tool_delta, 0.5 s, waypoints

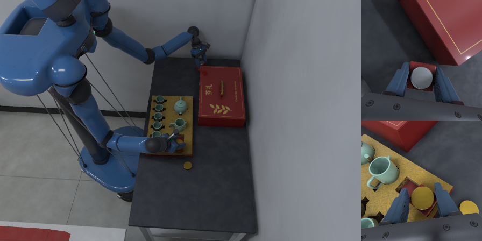R -15 1220 701, 52 71 48, 68 0 -73, 49. L 136 1256 1319, 29 91 -30, -72 0 -69, 47. Base. Camera 1313, 0 82 57, 100 1 0

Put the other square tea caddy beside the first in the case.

R511502492500500500504 L507500487500500500490 B500500500
